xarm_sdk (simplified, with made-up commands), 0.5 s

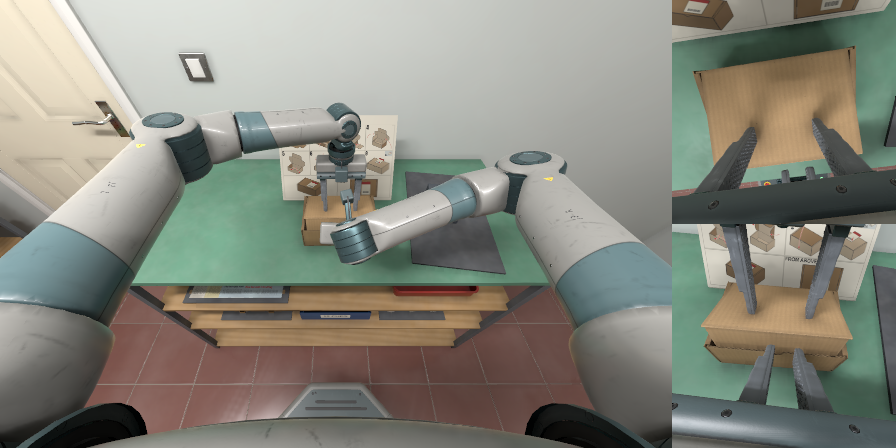R 570 -25 122, 69 2 -72, -2 -100 -5, 27. L 652 -13 130, -6 0 -100, 2 -100 0, 80. Base. Head 0 50. Camera 134 0 666, 64 0 -77, 0 -100 0
right.set_servo_cartesian([570.3, -25.1, 121.6, -175.7, -43.7, -4.1])
right.set_gripper_position(178)
left.set_servo_cartesian([651.8, -13.0, 130.0, 180.0, 3.6, 1.0])
left.set_gripper_position(529)
base.move(0.0, 0.0, 0.0)
head.move(0.0, 49.9)

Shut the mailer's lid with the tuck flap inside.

right.set_servo_cartesian([603.9, -96.3, 151.8, -156.5, -30.8, -29.2])
left.set_servo_cartesian([638.1, -13.7, 92.8, 180.0, -3.1, 1.1])
left.set_gripper_position(531)
base.move(0.0, 0.1, 0.0)
